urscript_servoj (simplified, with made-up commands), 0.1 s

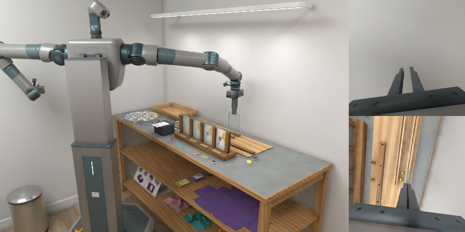R joints 52 83 -79 59 -80 65 -72, 404 -829 176, 0 0 -100, 71 -70 0, 2. L joints 16 98 -92 129 121 96 146, 362 651 361, 87 50 4, 50 -87 -1, 22. Torso joints 905. Base. Camera -1623 -721 774, 94 15 -30, 15 -99 -2
right: servoj([0.9142, 1.4423, -1.3817, 1.0220, -1.3902, 1.1343, -1.2626])
right: rq_move(251)
left: servoj([0.2725, 1.7149, -1.5997, 2.2518, 2.1092, 1.6755, 2.5521])
left: rq_move(212)
set_torso([0.905])
set_base([0.000, 0.000, 0.0000])

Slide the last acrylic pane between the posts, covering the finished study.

right: servoj([0.9638, 1.5440, -1.3437, 1.1578, -1.4283, 1.2169, -1.2076])
right: rq_move(255)
left: servoj([0.2721, 1.7151, -1.6003, 2.2514, 2.1086, 1.6758, 2.5532])
set_base([0.000, 0.000, -0.0001])
